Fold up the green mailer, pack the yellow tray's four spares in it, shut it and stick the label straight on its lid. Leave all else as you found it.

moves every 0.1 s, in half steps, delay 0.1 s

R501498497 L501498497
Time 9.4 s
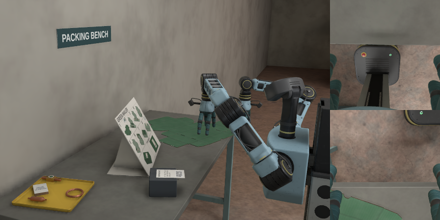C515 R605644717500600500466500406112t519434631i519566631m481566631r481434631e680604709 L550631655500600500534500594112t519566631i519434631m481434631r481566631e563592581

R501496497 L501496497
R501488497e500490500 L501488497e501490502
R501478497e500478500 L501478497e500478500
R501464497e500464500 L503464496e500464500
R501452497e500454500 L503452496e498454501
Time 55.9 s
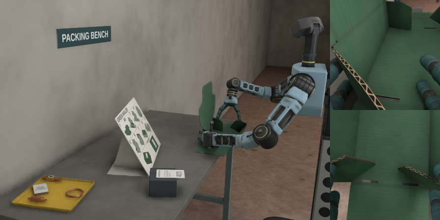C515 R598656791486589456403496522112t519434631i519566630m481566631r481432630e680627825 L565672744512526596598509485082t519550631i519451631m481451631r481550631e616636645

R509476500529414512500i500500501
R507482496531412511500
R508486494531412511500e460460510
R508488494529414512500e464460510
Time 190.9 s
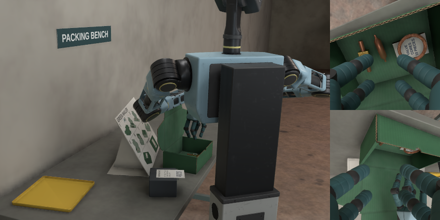C515 R579632688426567495505498400035t519474631i519526631m481525631r481475631e669575635 L538643667500600501428501430027t519522631i519478631m481479631r481521631e483598614

L500476478500550500500
L500488487
hold
hold
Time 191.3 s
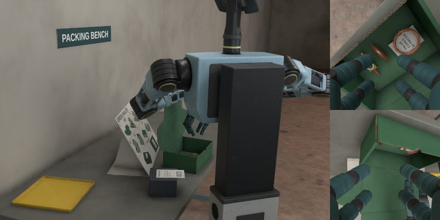C515 R579632688426567495505498400035t519474631i519526631m481525631r481475631e669575635 L538638663500600501409501458027t519522631i519478631m481479631r481521631e480596615

hold
hold
L499500498 B500496505
B500489514
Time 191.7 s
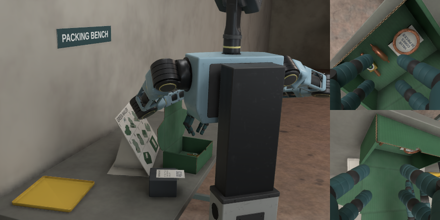C515 R579632688426567495505498400035t519474631i519526631m481525631r481475631e669575635 L538638663500600500409500458027t519522631i519478631m481479631r481521631e480595615

B500480525
B499472534
B499465543
B500459552
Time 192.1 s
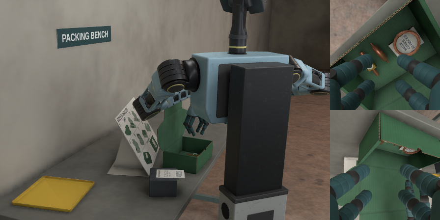C515 R578632692427567489513498401035t519474631i519526631m481525631r481475631e671575644 L539638663500600500413501451027t519522631i519478631m481479631r481521631e484595611

B501453560
B501448566
B501444570
B501441574
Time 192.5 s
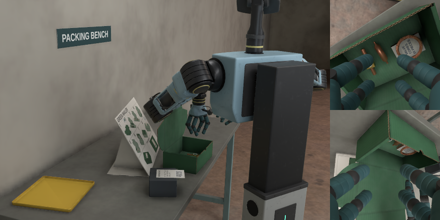C515 R574632699430567476531498405035t519474631i519526631m481525631r481475631e674576668 L541638664500600501423501436027t519522631i519478631m481479631r481521631e495595603

B501439577
B502438578
B502439578
B502440576
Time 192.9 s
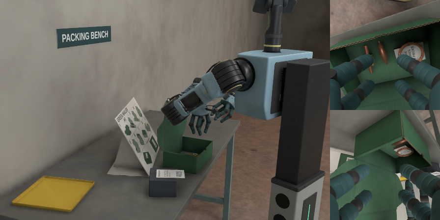C515 R568632707437567461552498414035t519474631i519526631m481525631r481475631e672576699 L543638666500600501439500420027t519522631i519478631m481479631r481521631e512595596

B501442573
B501446569
B501451563
B500456556
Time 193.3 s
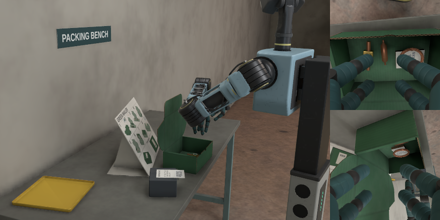C515 R560632714447567448569498427035t519474631i519526631m481525631r481475631e663576728 L545638668500600500458500409027t519522631i519478631m481479631r481521631e530596593

B500462548
B500468539
B500476530
B499484520
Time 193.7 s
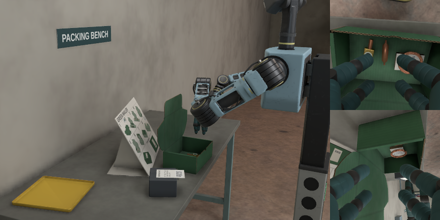C515 R554632717455567441578498437035t519474631i519526631m481525631r481475631e654576747 L545638670500600500470500405027t519522631i519478631m481479631r481521631e541596593

B499493510
hold
hold
hold
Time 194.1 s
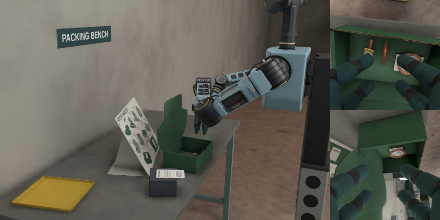C515 R553632717456567440580498439035t519474631i519526631m481525631r481475631e651575751 L545638669500600501473500404027t519522631i519478631m481479631r481521631e545596593

hold
hold
hold
hold
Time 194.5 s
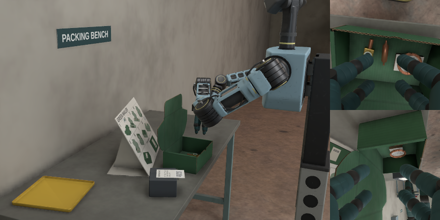C515 R553632717456567440580498439035t519474631i519526631m481525631r481475631e652575751 L545638670500600500473500404027t519522631i519478631m481479631r481521631e545595594

hold
R485474515 L480490470513522507500t500504500i500496500m500496500r500504500
R468454533500502500500 L457482444524542515500
R446450540 L440476421534558521500
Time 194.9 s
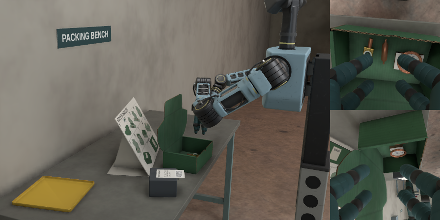C515 R552630718456567440579498439035t519474631i519526631m481525631r481475631e651575751 L544637668498600503468503405030t519524631i519477631m481477631r481523631e544595592

R434462533 L433474411537566523500r500502500
R430484521 L431474408538568525500
R430500517 L431472408538568525500
R431510511501502502500 L430472410539568527500
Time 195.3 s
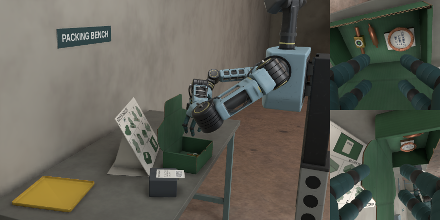C515 R542625724456567440579498439035t519474631i519526631m481525631r481475631e644578751 L533634655491596526436514424035t519525631i519475631m481475631r481525631e541593569

R436514507 L430472410538570525500
R454512502 L430474410540570524500
L429472409540570524500
L427472409541568526500
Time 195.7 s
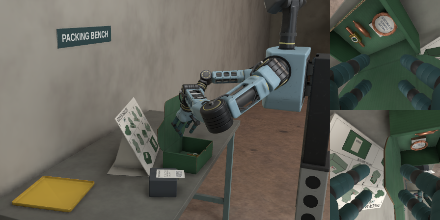C515 R532627725456567440579498439035t519474631i519526631m481525631r481475631e633582748 L522630642494587549411518457035t519525631i519474631m481475631r481526631e546585544

L425472413541568526500
L416476422539564527500
L409482439538560525500
L410492475531546520500
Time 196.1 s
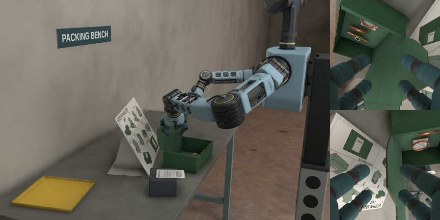C515 R532627725455567441579498438035t519474631i519526631m481525631r481475631e632583747 L510625629504575566401510495035t519525631i519474631m481475631r481526631e552577531

L418504507521530514500
L428514536511516508500
L438518546
L460514539
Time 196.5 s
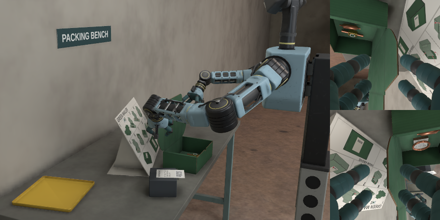C515 R531627725455567441579498438035t519474631i519526631m481525631r481475631e632583747 L496626629512567573401503513035t519525631i519474631m481475631r481526631e549582537

L479508525
hold
hold
hold
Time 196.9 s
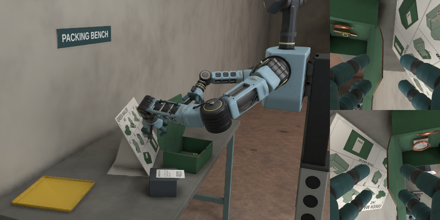C515 R532628725455567441579498438035t519474631i519526631m481525631r481475631e632583747 L492628633512567573401502514035t519525631i519474631m481475631r481526631e545585544

hold
hold
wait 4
R498512488t500505500i500495500m500494500r500505500 L509512513t500495500i500505500m500504500r500495500
R496526475500502500500 L517524527
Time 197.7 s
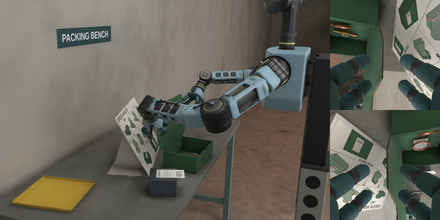C515 R532627725455567441579498438035t519474631i519526631m481525631r481475631e632583747 L492628633511567573401502514035t519525631i519474631m481475631r481526631e545585544

R490536464t500505500i500495500m500494500 L520534537t500495500i500505500m500504500r500495500
R488538464t500505500i500495500m500494500r500505500 L521538539t500495500i500505500m500504500r500495500e494514523
R487538462t500505500i500495500m500494500 L519538540t500495500i500505500m500504500r500495500
R487536462t500505500i500495500m500494500r500504500e478512489 L517536536t500495500i500505500m500504500r500495500
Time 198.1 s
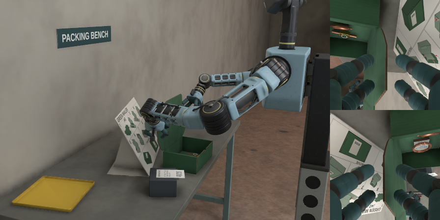C515 R530632721455567441578498438023t519481631i519520631m481519631r481480631e631585746 L495632638512567573401502514023t519519631i519480631m481479631r481520631e545587547

R490526473t500505500i500495500m500494500r500504500e482508491 L513526525t500495500i500505500m500504500r500495500
Rt500505500i500495500m500494500r500504500 L509514513t500495500i500505500m500504500r500495500
R501504493t500505500i500495500m500494500r500504500 Lt500495500i500505500m500504500r500495500
Rt500505500i500495500m500499500r500504500 Lt500495500i500505500m500504500r500495500
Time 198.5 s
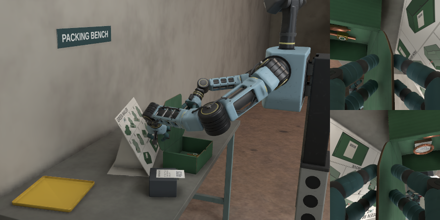C515 R528637716455567441578498438011t519487631i519514631m481512631r481485631e629587745 L496637643512567573401502514011t519513631i519486631m481484631r481514631e545589550

R504500495502502499500t500500499i500495500r500504500 L504500500t499500500i500505500m500504500r500495500
R504500495500504500500t500499499i500495500m500501499r500504500 L506498499500498500500t500501500i500505500m500504500r500495500
R508500494500506500500i500495500r500504500 L510498497500496500500i500505500m500499500r500495500
R511498494500508500500i500496500r500504500 L513498495498494501500t500498500i500501500m500501500r500499500
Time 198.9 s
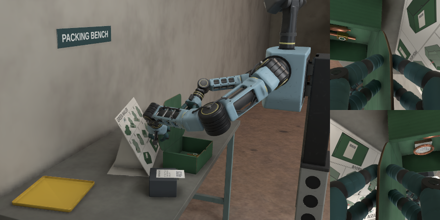C515 R528637716454567442578498437004t519488631i519508631m481511632r481489631e629587745 L497637643511567573401502513004t518511631i519492631m481488631r481508631e545589550

R514498493500510500500i500497500r500504500 L515498494499490503500t500491496i500510494m500511495r500489494
R514498493500516500500t500504499i500494497m500493498r500505498 L518500495499484503500t500484492i500520487m500523488r500480487
R517500489502524499500t500512495i500484491m500482492r500515492 L520500494501474502500t500480489i500526483m500528483r500475483
R519498485502534499500t500518491i500475483m500473485r500524484 L522498495500466500500i500524484m500527484
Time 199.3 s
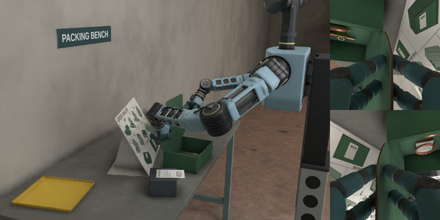C515 R530637715451567445574498433001t519487631i519505631m481511631r481493631e632586746 L499637643507568573400501508000t518509630i519495629m481490630r481504630e546589546

R520498483503540501500t500519491i500475483m500473484r500525484 L523498497500460500500t500482491m500526485r500477485
R520498483501544502500t500518491r500524484 L526498498500458500500
R517498480501546502500 L527498499501454502500i500523485
R516498478498548501500 L526498502501452502500
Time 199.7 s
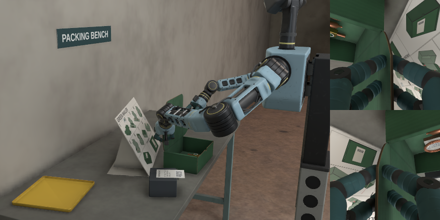C515 R532637713441568456559499420000t518489630i519503630m481508630r481495630e639584748 L501637642492568573401501489000t518509630i519496629m481490630r481504629e549587540

R515498476498548501500 L528498506502452499500
R512498476498550501500 L527498508502450499500
R508496473501550502500 L526498511502450499500
R507496474501552502500 L525498514501448502500
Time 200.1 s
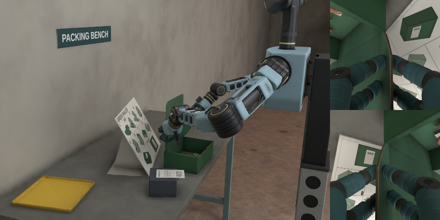C515 R534638711432568473537499407000t518489630i519503630m481508630r481495630e643584748 L505637642473568568407500464000t518509630i519496629m481491629r481504629e552587537

R504496473501552502500 L522498516501448502500
R502496474499552503500 L520498517501448502500
R500496475499552503500 L520498517501448502500m500523486r500475484
R500498475501552502500i500476484m500477486 L518498517501448502500
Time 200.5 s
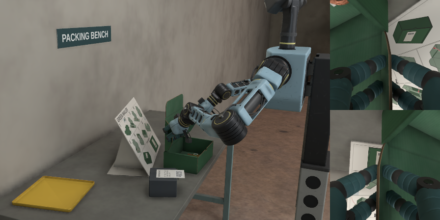C515 R535637707427568492510500401000t519490630i519503630m481507630r481494630e644591745 L508637644455568558420500440000t519509630i519496629m481492629r481505630e556594539

R498498474501554502500 L518498517501448502500
R499498473502554504500 L519500519501448502500
R499498473502552504500 L519500519502448504500
R499500473503552505500 L519502519503450505500
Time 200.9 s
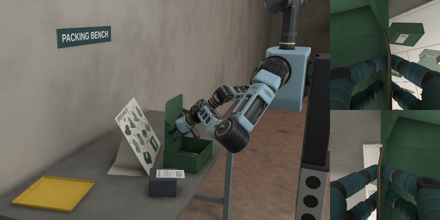C515 R535637704427567513482500402000t519490630i519503630m481507630r481493630e640601737 L510637646440567544440500420000t519509630i519496629m481492629r481505630e560604547

R501504472505550509500 L521504518505452509500
R505506470506546515500r500526483 L524508515507454514500
R512512471508540523500e486540444 L530514509513460520500r500474483
R519518472511532533500e503532453 L533518503518466529500
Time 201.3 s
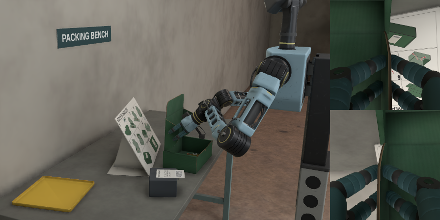C515 R535638701431564534456500410000t519490630i519503630m481507630r481493630e635609727 L512638649428564528464500407000t519508630i519496629m481492629r481505630e565612558

R525524475514522540500 L535526497520478537500
R530528480519510544500 L537530492521490543500
R533532480522502545500 L535534489520498546500
R532536483523496544500 L532538488518504547500
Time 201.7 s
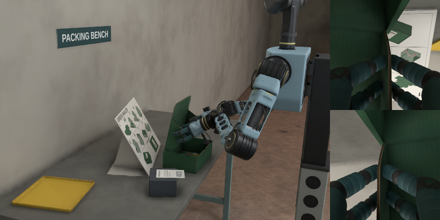C515 R538641698426547548444495418000t519490630i519503630m481507630r481494630e637614721 L517640648415547522478505403000t519508630i519496629m481492629r481505630e572616560

R529538487525492543500 L527540488515508546500
R526538489524490542500 L524540490513510545500
R522534491523488535500 L519536490510512540500
R517528493521488527500 L516530492506512533500
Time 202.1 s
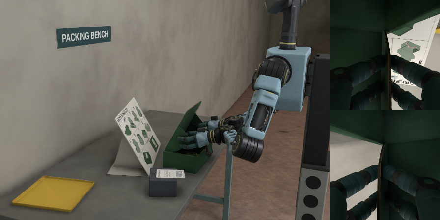C515 R542646696416523550447492415000t519490630i519503630m481507630r481493630e642615719 L521645646406522527474508404000t519508630i519495629m481492629r481505630e576617557

R511518494 L511520494503510523500
hold
hold
hold
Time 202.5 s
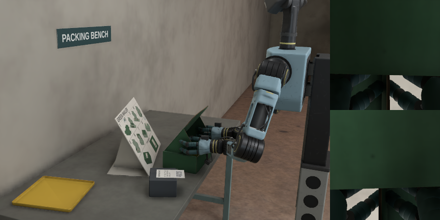C515 R544649696412508547452493412000t519490630i519503630m481506629r481493630e643615719 L522648645406508533468507406000t519508630i519495629m481492629r481506630e577617556

hold
hold
Lt500491496i500513494m500512494r500486493
Lt500501500i500501500m500501500r500501500
Lt500502500i500498500m500498500r500502500
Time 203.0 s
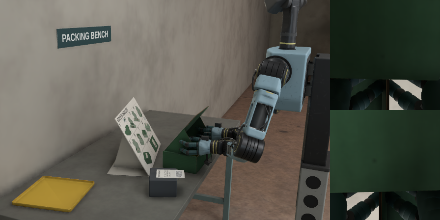C515 R544649695412508547453493412000t519490630i519503630m481506629r481493630e643615719 L522649646406507533467507406000t519508630i519494630m481492630r481506630e577617556

Lt500504500i500496500m500496500r500503500
Rr500528481 Lt500510500i500487500m500488500r500511499
R502502499 Lt500524500i500475501m500476501r500526499
Lt500527499i500477501r500530498
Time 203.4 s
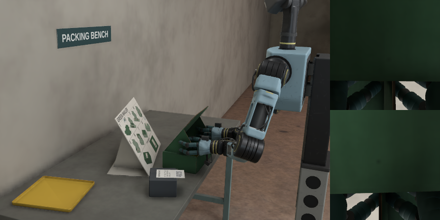C515 R544649695412508547453493412000t519490630i519503630m481506630r481493630e643615719 L523649646406507533467506406015t519518631i519486630m481485630r481515631e577617556

Lt500516500r500517500
Ri500477485 L502500499t500503500r500505500
Lt500497501r500498501
L523498488498502501500i500498500m500498501e500494487
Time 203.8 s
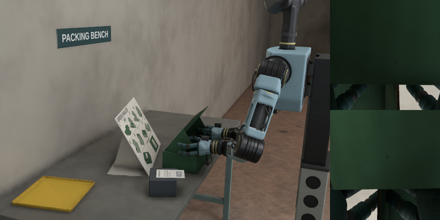C515 R544649695412508547453494412000t519490630i519503630m481507630r481493630e643615719 L522649646406507533467506406053t519537631i519468631m481468631r481536630e577617556

R502500499501500502500 L562494467495508503500t500498500e508488460
L583490443493510499500t500499500e512476433
R504498498 L573484421495508491500
L534478410500502479500
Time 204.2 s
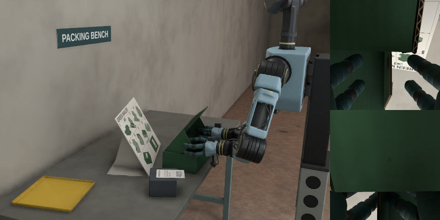C515 R544649695412508547453494412000t519490630i519503630m481507630r481494630e643615719 L531648641407508537464504407052t519534631i519466631m481466631r481534631e578616551

L484476405506494468500
L446468415511488460500
L428458432513486457500
L427442460515484456500
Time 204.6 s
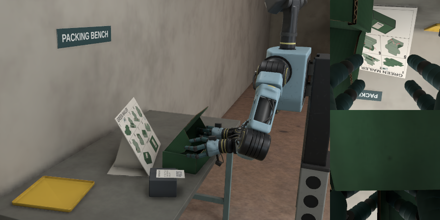C515 R544649695412508547453494412000t519490630i519503630m481507630r481493630e643615719 L529645626409523535467513406052t519534631i519466631m481466631r481534631e577607537

L429424490516484453500
L432410513516484453500
L434402530514484454500e441484525
L435398539514484454500
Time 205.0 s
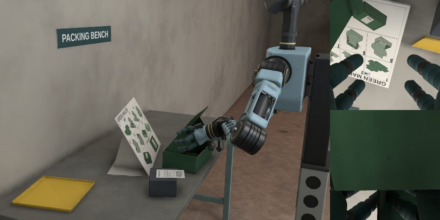C515 R544649695412508547453494412000t519490630i519503630m481507630r481493630e643615719 L517634624415543529481527406052t519534631i519466631m481466631r481534631e570599532

L436396541514486454500
L439398543516486453500
L445400545517484455500
L458410549518482457500
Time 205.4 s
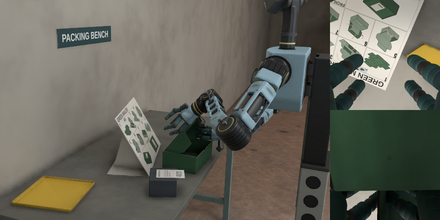C515 R544649695412508547453494412000t519490630i519503630m481507630r481493630e643615719 L506618630425561526498538407052t519534631i519466631m481466631r481534631e560598540

L476420558521478459500
L501436565523474463500
L524452571524470469500
L544466574524466474500
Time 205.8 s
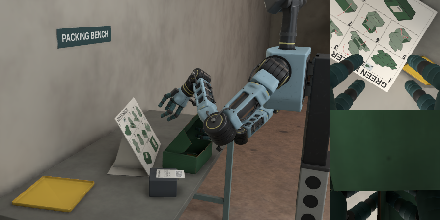C515 R544649695412508547453494412000t519490630i519503630m481507630r481493630e643615719 L502607639437573526519546413052t519534631i519466631m481466631r481534631e550600556

L556476577525464478500
L563482577525462480500
L569486579525460480500
L572488580525460480500
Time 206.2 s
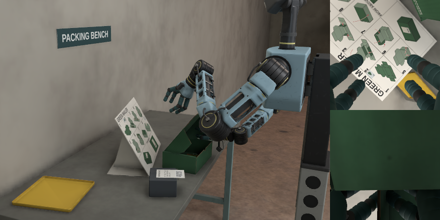C515 R544649695412508547453494412000t519490630i519503630m481507630r481494630e643615719 L511603652442578524541553426052t519534631i519466631m481466631r481534631e549603574

L572490580526460482500
L572490580526460482500e517496593
L572490580526460482500e485464571
L573496574525464482500e467448554
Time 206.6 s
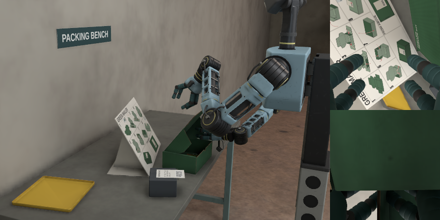C515 R544649695412508547453494412000t519490630i519503630m481507630r481494630e643615719 L522602665445581522562557446052t519534631i519466631m481466631r481534631e552605590

L580508566523468483500e471450543
L582524552518476486500e489472535
L581538534e507496526
L570544517506492494500e515510512
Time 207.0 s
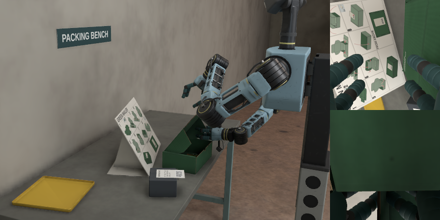C515 R544649696412508547453494412000t519490630i519503630m481507630r481494630e643615719 L534603675448582522574557464052t519534631i519466631m481466631r481534631e548598599

L554540503503498496500
L539536493500500496500
L532540488
L527550486497500495500
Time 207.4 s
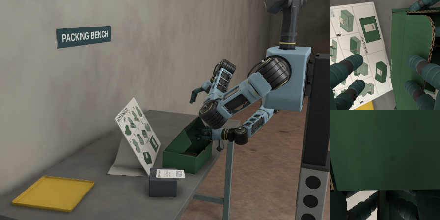C515 R544649695412508547453494412000t519490630i519503630m481507630r481494630e643615719 L542609676449583522576556467051t519533631i519466631m481466631r481533631e551599600

L523560488497500495500
L514568493497500495500t500502500r500502500
L504570495497500495500
L493570499497500495500t500504501
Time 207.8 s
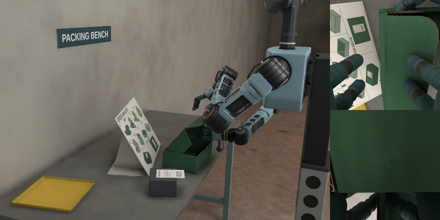C515 R544649695412507547453494412000t519490630i519503630m481507630r481494629e643615719 L546618675451585521578553466049t519532631i519466631m481466631r481532631e553603597

L484562504r500504501
L482550505498500496500t500504501
L486534503
L496506497t500504500e494496497
